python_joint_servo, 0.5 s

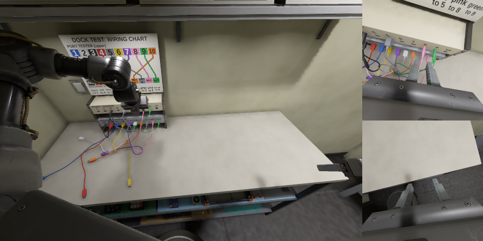R joints 128 71 -124 128 -64 -4 -55, 473 -400 244, 41 14 -90, 34 -94 1, 50. L joints 117 47 -122 116 -70 -23 -2, 579 380 234, 52 20 -83, 37 -93 0, 19. Torso joints 815. Base. Camera 129 24 656, 70 21 -69, 29 -96 0
right.servo_j([2.234, 1.241, -2.160, 2.233, -1.118, -0.074, -0.961])
right.gripper.move(0.050)
left.servo_j([2.035, 0.812, -2.131, 2.023, -1.221, -0.398, -0.037])
left.gripper.move(0.019)
torso.move(0.815)
base.move(0.000, 0.000, 0.000)

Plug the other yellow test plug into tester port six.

left.servo_j([2.104, 0.804, -2.114, 2.156, -1.313, -0.360, 0.105])
